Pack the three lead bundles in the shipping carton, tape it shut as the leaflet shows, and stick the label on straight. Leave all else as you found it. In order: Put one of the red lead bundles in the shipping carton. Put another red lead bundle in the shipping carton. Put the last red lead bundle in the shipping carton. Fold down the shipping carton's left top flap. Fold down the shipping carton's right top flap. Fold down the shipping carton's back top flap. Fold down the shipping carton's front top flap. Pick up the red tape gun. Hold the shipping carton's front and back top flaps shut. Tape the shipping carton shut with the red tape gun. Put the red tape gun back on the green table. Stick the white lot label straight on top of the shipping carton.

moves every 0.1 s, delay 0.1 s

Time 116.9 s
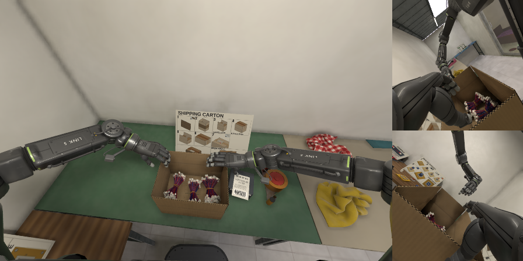C549 R529643323456590504411456510080t512469589i518610589m503610591r489611588l474605569e614575279 L464628322531594486406533511051t513493605i517429605m503429606r490428602l476427592e388573279

L442524496505477489500
L460541492508480486500
L476550490509485484500
L490551490508490485500
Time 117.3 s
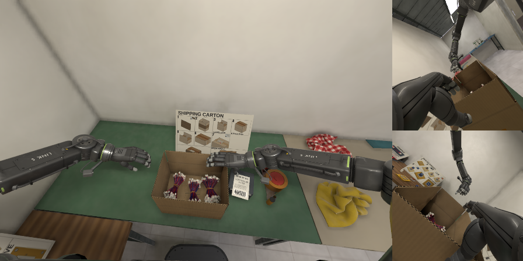C549 R529643323456590504411456510080t512469589i518610589m503610591r489611588l474605569e614575279 L447638322547588500412547491051t513493605i517429605m503429606r490428602l476427592e380574264

L497545491506493486500
L500531493504496491500
hold
hold
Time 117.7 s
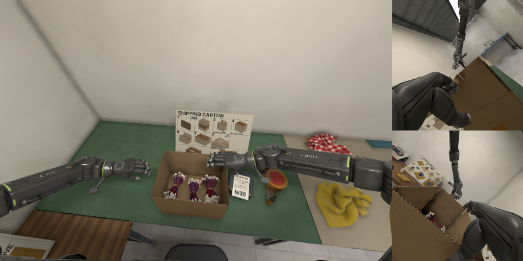C549 R529643323456590504411456510080t512469589i518610589m503610591r489611588l474605569e614575279 L447649320558581508420558488051t513493605i517429605m503429606r490428602l476427592e382582262

hold
L501501499
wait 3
R500500498500499499500 L501500499
hold
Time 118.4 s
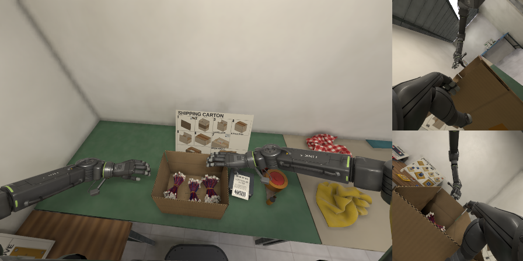C549 R529643323456590504411456510080t512469589i518610589m503610591r489611588l474605569e614575279 L447649320558581508420558488051t513493605i517429605m503429606r490428602l476427592e382582262

L501500499
hold
hold
R497500499 L507500498t500497500i500505500m500505500r500505500l500505500
R493500499 L513500497
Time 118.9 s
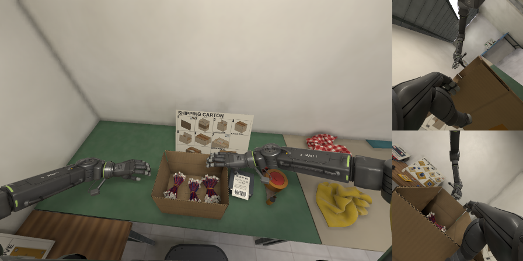C549 R529643323457590504410456509080t512469589i518610589m503610591r489611588l474605569e614575280 L447649320558581508420558488051t513493605i517429605m503430606r490429602l476427592e382582262

R489500500 L519501497i500505500m500505500r500505500l500504500
R488501500 L521501496t500497500i500505500m500506500r500505500l500504500
R488501500 L521501496t500497500i500505500m500506500r500505500l500505500
R488501500 L521500496t500496500i500505500m500506500r500505500
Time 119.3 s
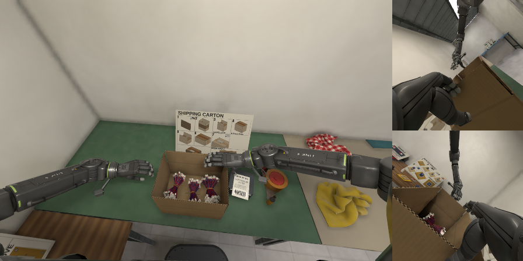C549 R525643323457590504410457509080t512469589i518610589m503610591r489611588l474605569e612575282 L453649319558581508420558488040t513489605i517436605m503437606r490435602l477434592e383583263

R487500499 L521500496t500496500i500505500m500506500r500505500l500504500
R487500499 L521500497t500495500i500505500m500506500r500505500l500505500
R486501500 L520501497t500495500i500505500m500506500r500505500l500505500
R485502500500500499500t501500500 L519502497t500494499i501505500m500506499r500505500l500505500
